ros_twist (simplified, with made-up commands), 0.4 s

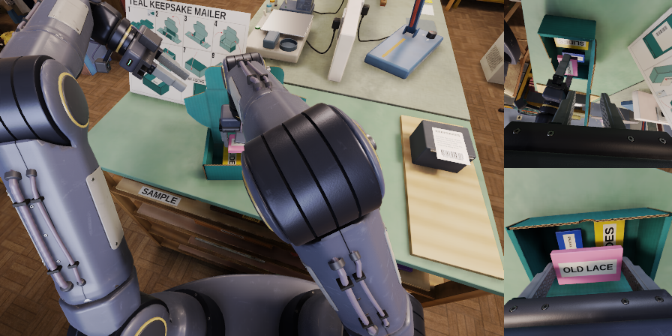R 479 15 89, 14 -1 -99, -1 100 -1, 98. L 546 166 230, -1 -71 -70, 100 1 -3, 37. Base. Head 0 54. Camera 46 2 577, 58 0 -81, 0 -100 0

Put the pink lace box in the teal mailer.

right_twist: {linear: {x: 0.005, y: 0.004, z: -0.128}, angular: {x: 0.00, y: 0.00, z: 0.00}}
right_gripper: {position: 0.096}
left_twist: {linear: {x: 0.000, y: 0.000, z: 0.000}, angular: {x: 0.00, y: 0.00, z: 0.00}}
left_gripper: {position: 0.037}
cmd_vel: {linear: {x: 0.000, y: 0.000}, angular: {z: 0.000}}
head: {pan: 0.00, tilt: 0.00}
